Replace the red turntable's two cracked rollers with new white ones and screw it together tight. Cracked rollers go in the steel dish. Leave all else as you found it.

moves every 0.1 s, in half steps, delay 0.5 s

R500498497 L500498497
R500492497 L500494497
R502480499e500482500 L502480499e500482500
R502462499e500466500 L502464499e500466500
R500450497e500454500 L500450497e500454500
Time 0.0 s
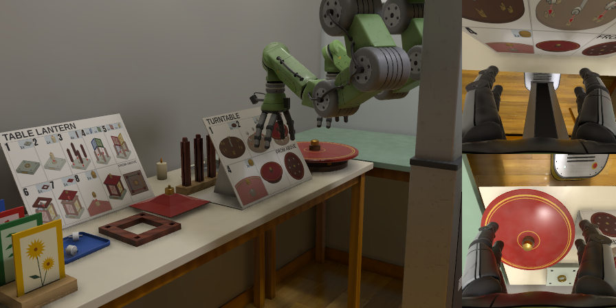C513 R594579735500600500440500420126t518426647i518574647m482574647r482426647e626539669 L534579653500600500560500580126t518574647i518426647m482426647r482574647e568539587

R500448497e500452500 L500448497e500452500
R500454497e500454500 L500452497e500454500
R502464499e500462500 L502464499e500462500
R502480499e500478497 L502482499e500478497
hold
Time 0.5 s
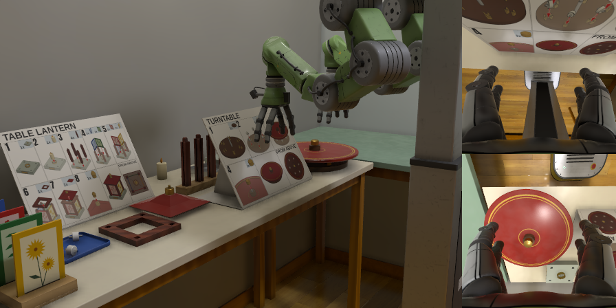C513 R594572735500600500440500420126t518426647i518574647m482574647r482426647e626532669 L534572653500600500560500580126t518574647i518426647m482426647r482574647e567532587

hold
hold
hold
B501498498
B503491491
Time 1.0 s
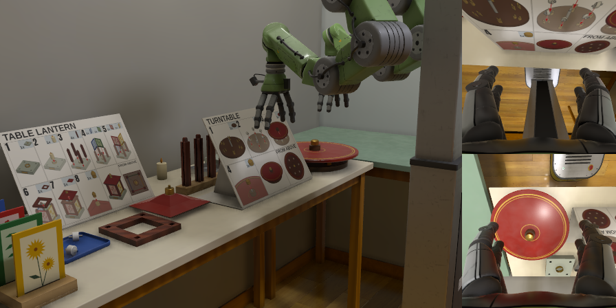C513 R594565735500600500440500420126t518426647i518574647m482574647r482426647e626524669 L534565653500600500560500580126t518574647i518426647m482426647r482574647e568524587

B506480480
B509468467
B511458457
B513450450
B514445445
B514444443
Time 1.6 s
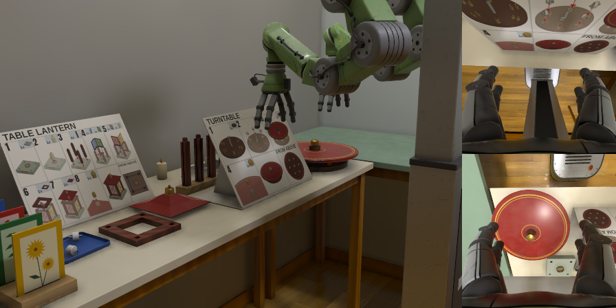C513 R596564736500600500439500421126t518426647i518574647m482574647r482426647e627524670 L534564654500600500561500579126t518574647i518426647m482426647r482574647e568524589

B514445445
B513450449
B511457456
B509466465
B506477476
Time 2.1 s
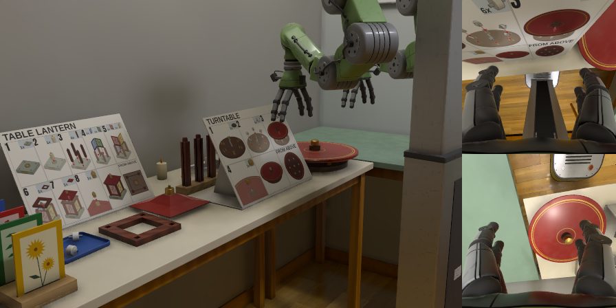C513 R627565761500600500427500432126t518426647i518574647m482574647r482426647e648524689 L554565690500600500573500568126t518574647i518426647m482426647r482574647e576524619

B503489489
hold
hold
hold
hold
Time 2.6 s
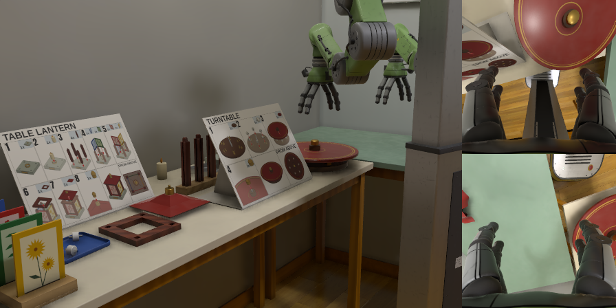C513 R668565781499600500416499446126t518426647i518574647m482574647r482426647e675524707 L583564725500600500584501554126t518574647i518426647m482426647r482574647e591524652

hold
hold
hold
hold
hold
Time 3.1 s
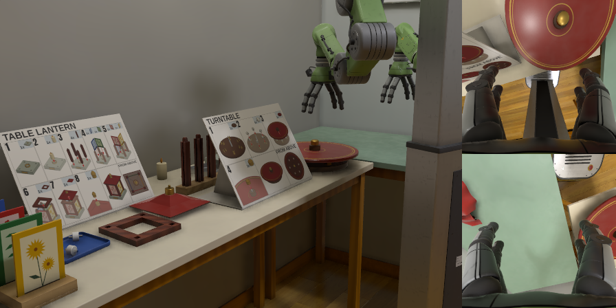C513 R669564780500600500415500447126t518426647i518574647m482574647r482426647e676524707 L583564725500600500585500553126t518574647i518426647m482426647r482574647e592524653

Rt500502500i500499500m500499500r500501500 L495512516500516500500t500498500i500502500m500502500r500498500
Rt500507500i500493500m500493500r500507500 L495528539500536500500t500493500i500507500m500507500r500493500
Rt500512500i500488500m500488500r500512500 L494542562500554500500t500488500i500512500m500512500r500488500
Rt500511500i500489500m500489500r500511500 L492550577503566499500t500489500i500511500m500511500r500489500
Rt500508499i500490499m500490499r500510499 L491552584503572499500t500492500i500511500m500511500r500489500
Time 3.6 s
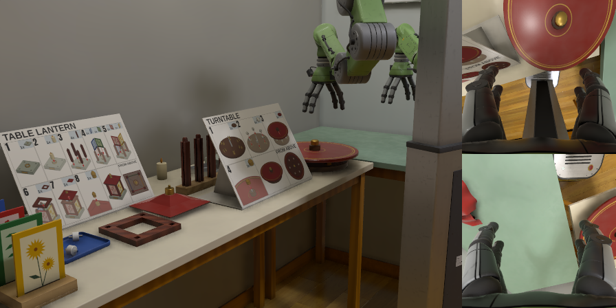C513 R670565781500600500415500447126t518426647i518574647m482574647r482426647e676524708 L584565726500600500585500553126t518574647i518426647m482426647r482574647e592524653

Rt500505500i500489500m500489500r500511500 L490554581503572499500t500494500i500511500m500511500r500489500
Rt500505500i500489500m500489500r500511500 L493554573504566500500t500495500i500511500m500511500r500489500
Rt500506500i500488500m500488500r500512500 L493556561504556500500t500495500i500511500m500511500r500489500
Rt500507500i500489500m500489500r500511500 L496554537504536500500t500493500i500511500m500511500r500489500
Rt500508500i500488500m500488500r500511500 L498548515504516500500t500492500i500511500m500511500r500489500
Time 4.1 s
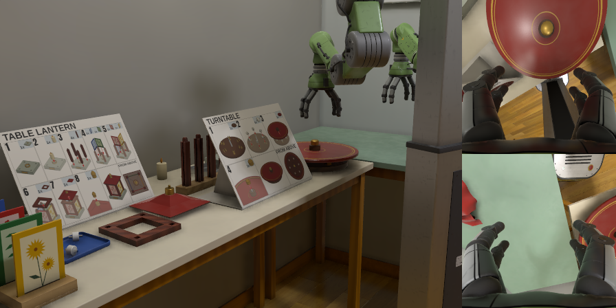C513 R670564781500600500415500447108t518438647i518562647m482562647r482438647e676524708 L583573738500600499598500519108t518562647i518438647m482438647r482562647e591526664

Rt500508500i500488500m500488500r500512500 L499528502t500491500i500512500m500512500r500489500
Rt500509500i500495500m500495500r500505500 Lt500491500i500512500m500512500r500488500
Rt500509500i500495500m500495500r500505500 L499500497t500491500i500511500m500511500r500489500
Rt500510500r500503500 Lt500491500i500505500m500505500r500495500
Rt500503500i500493499m500493499r500507499 Lt500489500i500504500m500504500r500496500
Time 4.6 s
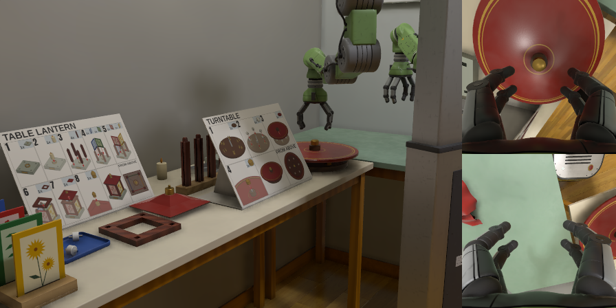C513 R670565781500600500415500447082t518448647i518545647m482545647r482455647e676524707 L581588756500600499594500467082t518553647i518454647m482454647r482546647e589527680

Rt500515497i500475493m500475493r500525493 Lt500496499i500507498m500507498r500493498
Rt500504500i500500499m500500499r500501500 Lt500486496i500524492m500524492r500476492
Ri500507501m500507501r500493501 Lt500496500i500499500m500499500r500499500
Rt500496501 Lt500490498i500508498m500508498r500492498
Lt500502502i500488504m500488504r500512504
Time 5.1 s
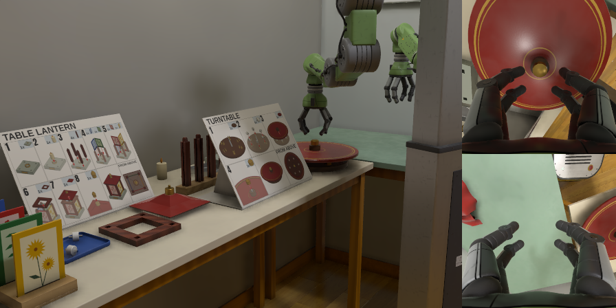C513 R670564781500600500415500447055t518463647i518534647m482534647r482466647e676524707 L581591757500600500594500465051t518537647i518470647m482470647r482530647e589529680

Li500492502m500492502
Lr500509502
L500498496
R500498496 L499498494
hold
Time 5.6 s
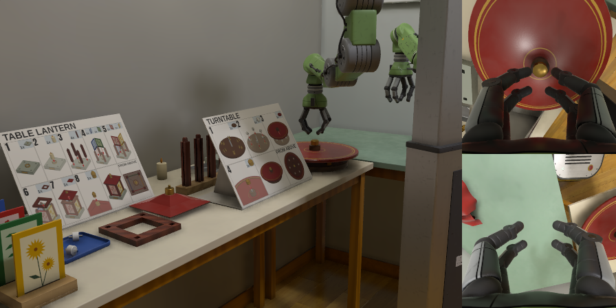C513 R670564781500600500415500447048t518468646i518532646m482532646r482468646e676524707 L581591757500600501594500465026t518524645i518481644m482481644r482518644e589529680

hold
hold
R499498497 L503518502t500495500i500505500m500505500r500495500
L506540506
L505548503t500496499i500505499m500505499r500495499
